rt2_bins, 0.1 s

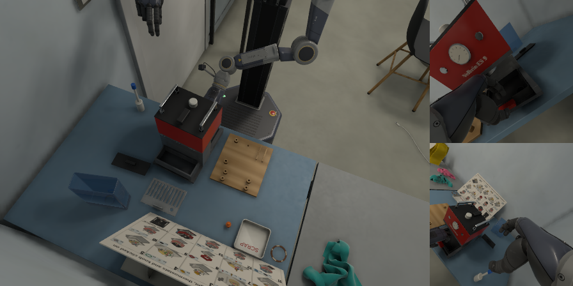R 460 -273 421, 24 9 -97, 91 33 26, 70, tips 15 4 124, 24 89 125, 7 89 125, -10 40 66, -21 39 59. L 506 -80 57, 35 -3 -94, -93 7 -35, 29, tips 15 -25 125, 23 -69 125, 7 -69 125, -10 -42 65, -22 -39 60. Base. Camera 1129 193 1068, -45 -16 -88, -39 92 4

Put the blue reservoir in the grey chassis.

0 128 128 128 128 128 128 68 128 128 128 128 128 128 128 128 128 128 128 128 128 128 128 125 128 132 128 122 128 178 128 128 128 128 128 128 128 128 128 128 128 128 128 128 128 128 128 128
